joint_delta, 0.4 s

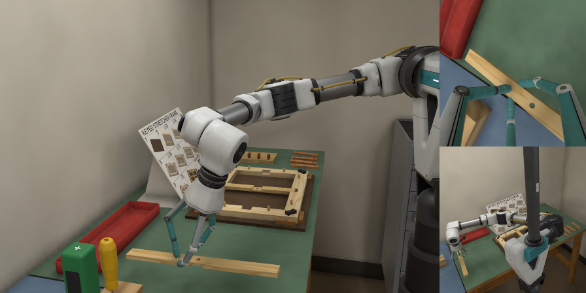R joints 80 -5 -86 63 -124 86 81, 615 180 76, 37 -8 -93, -90 21 -37, 20, tips 0 -9 196, 20 7 199, -18 6 199. Torso joints 419. Base. Camera 426 961 556, 12 -96 -27, -99 -12 -2

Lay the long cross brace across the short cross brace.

R510501506503508511497485t500501500i485496495m515496496 B500500500
